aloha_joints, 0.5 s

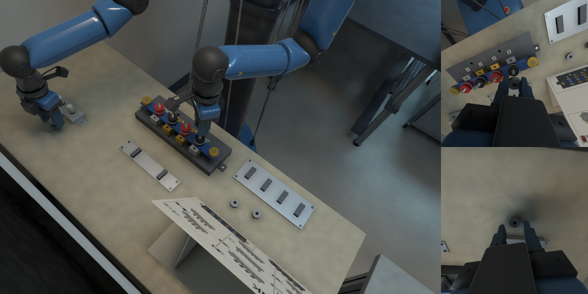R joints 24 13 70 0 -83 -25, 472 -392 840, 0 0 -100, 1 -100 0, 39. L joints -33 -5 112 0 -107 166, 348 38 950, 0 0 -100, 74 68 0, 24. Torso joints 817. Base. Camera 787 203 1588, -53 -12 -84, -41 90 13
[-0.584, -0.084, 1.948, 0.002, -1.862, 2.898, 0.26, 0.425, 0.233, 1.221, 0.002, -1.455, -0.437, 0.41, 0.817, 0.000, 0.000, 0.000]

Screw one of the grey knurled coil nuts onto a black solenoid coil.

[-0.589, -0.089, 1.926, 0.002, -1.835, 2.902, 0.15, 0.425, 0.233, 1.221, 0.002, -1.455, -0.437, 0.41, 0.817, 0.000, 0.000, 0.000]
